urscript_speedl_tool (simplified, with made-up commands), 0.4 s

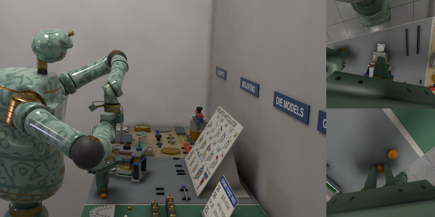R -207 560 1315, 0 100 0, -49 0 -87, 21. L -197 427 1503, 0 100 -2, 39 1 92, 0. Base. Camera 1426, 1 19 98, 100 -3 0

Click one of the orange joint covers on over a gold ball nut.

right: speedl(in_tool([0.000, 0.000, 0.000, 0.00, 0.00, 0.00]), a=5)
right: rq_move(231)
left: speedl(in_tool([0.013, -0.002, 0.008, 0.00, 0.00, 0.08]), a=5)
left: rq_move(255)
set_base([0.000, 0.000, 0.000])
